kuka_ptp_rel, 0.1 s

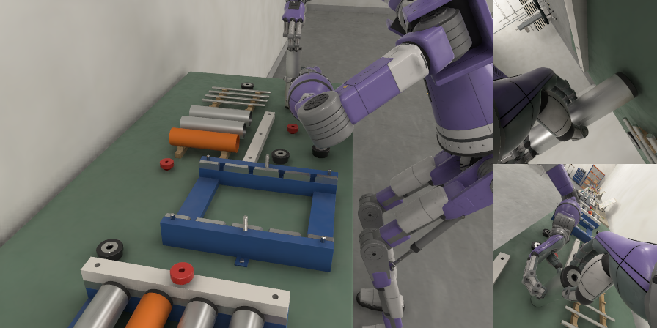R joints 145 67 -110 114 -43 57 123, 424 -150 999, 0 18 -98, 1 98 18, 38, tips 16 21 124, 23 74 125, 5 74 125, -10 43 56. L joints 88 37 -88 121 46 -9 -77, 416 -130 902, 70 -69 -16, 71 69 11, 42, tips 16 -17 125, 21 -74 125, 5 -74 125, -12 -74 121. Torso joints 366. Base. Camera 299 1169 1345, 18 -84 -51, -98 -21 1

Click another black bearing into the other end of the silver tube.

R: PTP_REL {A1 0.32, A2 0.07, A3 0.29, A4 -0.14, A5 0.20, A6 0.53, A7 0.23}
R: GRIP(23.4)
L: GRIP(26.6)
